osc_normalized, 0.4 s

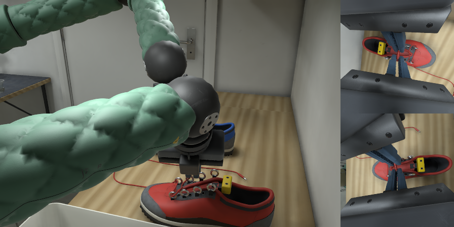R 825 -109 134, -1 51 -86, 100 1 0, 4. L 824 -74 141, 31 -26 -91, -93 11 -35, 9. Base. Camera 862 -610 467, -15 91 -38, 99 15 -1

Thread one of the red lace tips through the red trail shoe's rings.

[0.000, 0.000, 0.000, 0.000, 0.000, 0.000, 0.74, 0.000, 0.000, 0.000, 0.000, 0.000, 0.000, 1.00, 0.000, 0.000, 0.000]
